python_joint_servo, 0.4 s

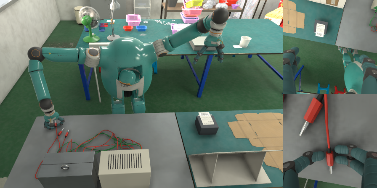R joints 82 107 -121 109 93 -42 92, 241 -542 1, -8 -2 -100, 20 -98 0, 19, tips 0 -18 129, 12 17 131, -12 17 131. L joints 155 84 -112 79 -57 115 -66, 397 382 522, 0 0 -100, 0 -100 0, 126, tips 0 75 145, 12 -74 147, -12 -74 147. Torso joints 470. Base. Camera 1204 -163 1052, -74 17 -65, 21 98 2
right.servo_j([1.426, 1.873, -2.103, 1.907, 1.625, -0.735, 1.600])
right.gripper.move(0.019)
right.move_thumb(0.000, -0.018, 0.129)
right.move_index(0.012, 0.017, 0.131)
right.move_middle(-0.012, 0.017, 0.131)
left.servo_j([2.701, 1.467, -1.956, 1.371, -0.998, 2.015, -1.156])
left.gripper.move(0.126)
left.move_thumb(0.000, 0.075, 0.145)
left.move_index(0.012, -0.074, 0.147)
left.move_middle(-0.012, -0.074, 0.147)
torso.move(0.470)
base.move(0.000, 0.000, 0.000)

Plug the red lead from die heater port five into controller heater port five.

right.servo_j([1.419, 1.865, -2.106, 1.902, 1.622, -0.724, 1.604])
right.gripper.move(0.014)
right.move_thumb(0.000, -0.014, 0.129)
right.move_index(0.012, 0.014, 0.131)
right.move_middle(-0.012, 0.013, 0.131)
left.servo_j([2.700, 1.466, -1.956, 1.370, -0.997, 2.015, -1.156])
